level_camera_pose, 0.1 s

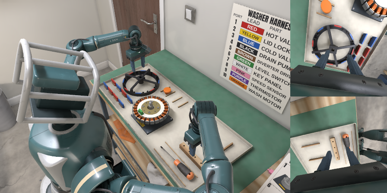R 146 721 487, -1 100 1, -83 0 -56, 46. L -92 724 1049, 0 100 -2, -79 -1 -61, 56. Base. Camera 878, -5 67 74, 100 7 0
R536680372499600501417500444046 L477681512500600498421499439056 B500500500

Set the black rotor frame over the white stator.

L477689519500600499421499439056
